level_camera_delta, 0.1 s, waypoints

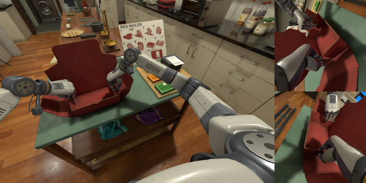R -123 456 452, 0 100 -9, -99 -1 -10, 0, tips 13 40 123, 17 50 125, 7 44 64, -10 41 57, -22 41 52. L -353 450 396, -20 91 37, -87 1 -49, 0, tips 15 -40 124, 17 -51 125, 6 -45 63, -10 -43 56, -22 -42 51. Base. Camera 1287, 0 72 69, 100 0 0

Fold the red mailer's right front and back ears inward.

R496519507501499500500t505526488i505474486m500500499r500500500l501499501 L499508502498500500500t510464479i509537477r501501500l501501500 B500500500
